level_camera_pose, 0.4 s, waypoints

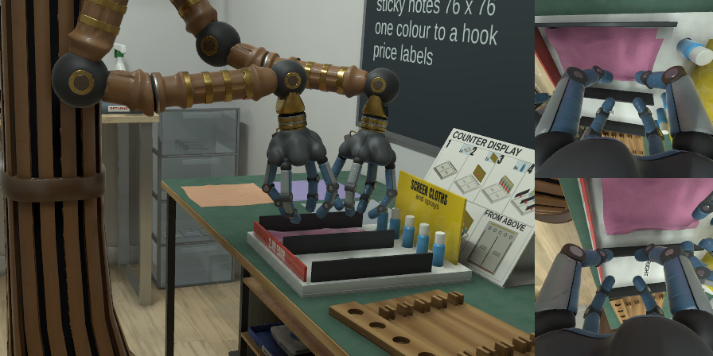R 94 422 1532, 17 99 0, 89 -15 -44, 60, tips 0 -40 179, 40 0 179, 0 40 179, -40 0 179. L 224 441 1641, -15 98 -11, 43 16 89, 60, tips 0 40 179, 40 0 179, 0 -40 179, -40 0 179. Base. Camera 548, 1 23 97, 100 -4 0
R524605633517599500589485456060t500500500i500500500m500500500r500500500 L556610660485598489543516589060t500500500i500500500m500500500r500500500 B500500500

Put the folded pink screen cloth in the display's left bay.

R525612650519598499589483457060 L556611660485598488543517589060t500500501
